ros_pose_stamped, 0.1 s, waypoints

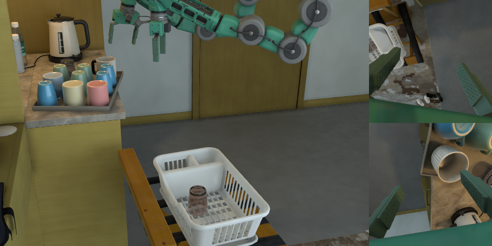R 529 -425 1020, 17 -14 -98, 98 7 16, 104. L 480 -90 1038, 0 0 -100, -58 -82 0, 104. Base. Camera 1130 1554 1544, -38 -83 -42, -91 42 0
right_pose: {position: {x: 0.5291, y: -0.4248, z: 1.0201}, orientation: {x: 0.682, y: 0.723, z: 0.008, w: 0.109}}
right_gripper: {position: 0.1040}
left_pose: {position: {x: 0.4800, y: -0.0897, z: 1.0382}, orientation: {x: 0.953, y: -0.303, z: 0.000, w: 0.001}}
left_gripper: {position: 0.1036}
base: {forward: 0.0000, left: 0.0000, turn_left: 0.000}

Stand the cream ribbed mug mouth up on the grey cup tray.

finished: true
